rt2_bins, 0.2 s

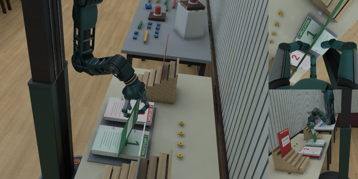R 311 -135 985, 3 -9 -100, -99 -10 -3, 39, tips 0 -19 140, 28 16 138, -28 16 138. Base. Camera 445 -1264 1900, -10 82 -57, 99 16 6

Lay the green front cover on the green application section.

0 130 126 135 135 117 126 184 128 128 127 126 127 126 130 127 126 128 128 128
